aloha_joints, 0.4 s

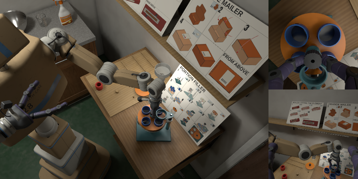R joints 80 41 -26 139 -53 4 -148, 285 -25 669, 18 98 -7, 98 -18 1, 126, tips 0 -74 146, 0 74 147. L joints 58 4 8 46 -23 -104 -48, 554 316 229, 1 1 -100, -46 89 0, 24, tips 0 20 145, 0 -21 146. Torso joints 745. Base. Camera 734 -254 1289, -27 51 -82, 89 46 0
[1.014, 0.064, 0.147, 0.801, -0.397, -1.820, -0.843, 0.19, 0.000, 0.020, 0.145, 0.000, -0.021, 0.146, 1.405, 0.712, -0.458, 2.423, -0.919, 0.068, -2.581, 1.00, 0.000, -0.074, 0.146, 0.000, 0.074, 0.147, 0.745, 0.000, 0.000, 0.000]

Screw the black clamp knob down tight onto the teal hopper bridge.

[1.108, 0.105, 0.196, 0.601, -0.771, -1.757, -1.383, 0.07, 0.000, -0.005, 0.134, 0.000, 0.018, 0.126, 1.405, 0.712, -0.458, 2.425, -0.919, 0.068, -2.579, 1.00, 0.000, -0.074, 0.146, 0.000, 0.074, 0.147, 0.745, 0.000, 0.000, 0.000]
